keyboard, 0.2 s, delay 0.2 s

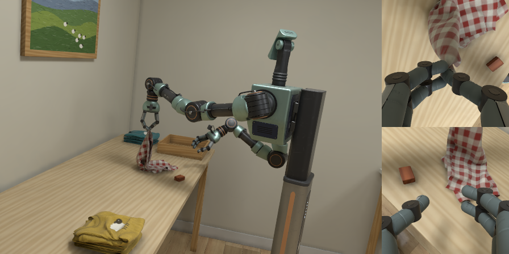R 96 498 1934, -75 60 -27, -49 -24 84, 41, tips 0 -30 145, 12 29 147, -12 29 147. L -175 401 1851, -2 100 0, 100 2 7, 0, tips 0 5 142, 12 -5 144, -12 -5 144. Base. Camera 646, 2 19 98, 99 -12 0

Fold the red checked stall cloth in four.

B 0 46 -3.3
